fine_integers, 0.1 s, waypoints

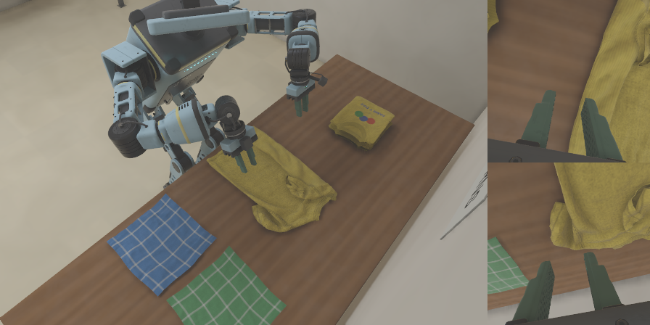R 626 -216 978, 47 0 -88, 4 100 2, 33. L 597 120 972, 29 -3 -96, 0 -100 3, 29. Base. Camera 1058 -766 1903, -39 47 -79, 74 67 4
62551,-21570,97844,548,26563,85,3334,59681,12013,97214,30774,131,4583,2923,0,0,0

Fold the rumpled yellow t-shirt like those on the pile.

64611,-22940,98644,622,26270,-109,3590,58199,13639,97814,31073,-55,4047,2923,25,-15,-2
